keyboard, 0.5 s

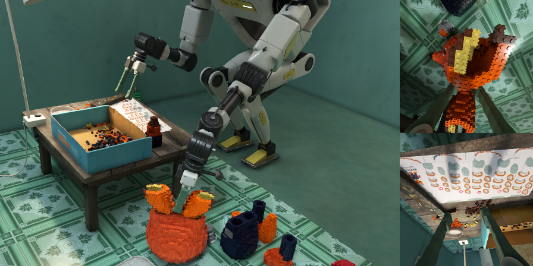R -291 626 1652, -33 91 -27, 64 0 -77, 76. L 0 796 1066, -21 98 3, -13 0 -99, 24. Camera 1017, 4 43 90, 100 -9 0

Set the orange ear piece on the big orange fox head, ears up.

L> f8 x3
